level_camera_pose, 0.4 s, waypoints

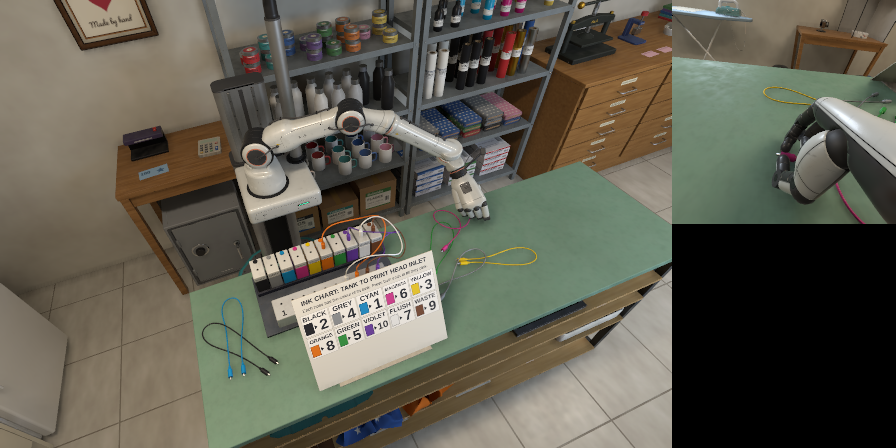R 512 1095 1048, 45 89 2, 5 0 -100, 0, tips 24 53 155, 26 80 158, 9 64 89, -14 62 79, -32 59 72. Base. Camera 1960, -5 73 69, 100 7 0
R628774512545589502505500400000t500500500i500500500m500500500r500500500l500500500 B500500500

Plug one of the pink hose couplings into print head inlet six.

R627776512546589502505500400000t503514492i502487493m500500498r500501498l500501499
